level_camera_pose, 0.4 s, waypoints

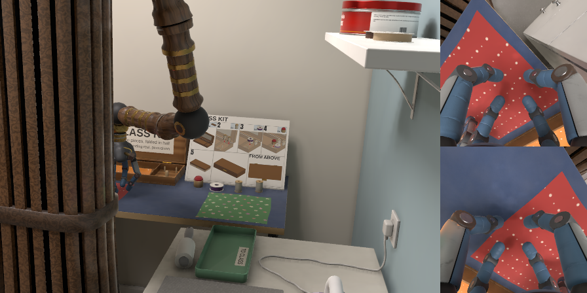R -359 634 1761, 0 100 -1, -99 0 15, 54, tips 0 -37 179, 37 0 179, 0 37 179, -37 0 179. L -544 617 1790, 0 100 0, -99 0 16, 54, tips 0 36 179, 37 0 179, 0 -37 179, -37 0 179. Base. Camera 673, 1 25 97, 100 -4 0
R410659690500600499401500515054t500500500i500500500m500500500r500500500 L364654697500600500401500516054t500500500i500500500m500500500r500500500 B500500500

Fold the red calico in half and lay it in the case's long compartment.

R411664691500600500401500515053m500499500 L364659698500600500401500515054t500499500m500501500
